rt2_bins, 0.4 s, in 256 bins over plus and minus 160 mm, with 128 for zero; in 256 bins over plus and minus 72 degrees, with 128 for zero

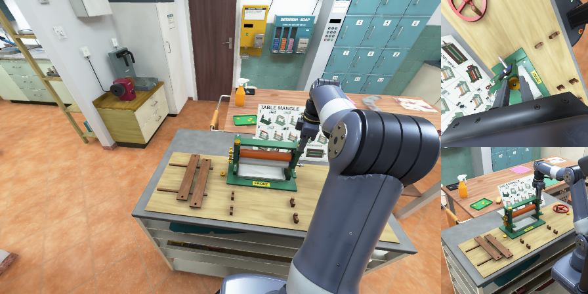R 564 -84 228, 0 0 -100, -96 29 0, 22. Base. Camera 25 164 662, 75 10 -66, 14 -99 0

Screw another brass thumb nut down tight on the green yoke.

0 128 128 128 128 128 43 217 128 128 128
